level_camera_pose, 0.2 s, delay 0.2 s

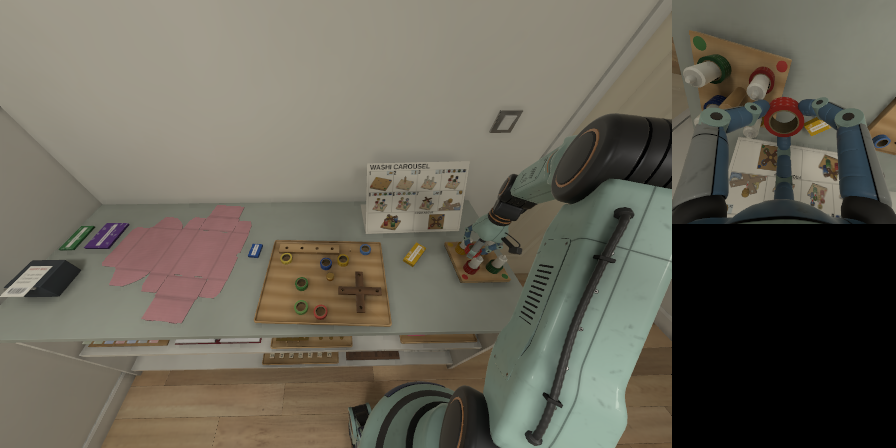R 464 614 444, -1 100 1, -97 -1 24, 39, tips 0 -27 146, 23 13 146, -25 14 146. Base. Head -8 48. Camera 766, 0 74 67, 100 0 0
R616654361499600501403499524039t500500500i500500500m500500500 B500500500 E500500

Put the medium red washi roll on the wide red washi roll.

R627657361500600501403500524024t500513495i485491493m516491493
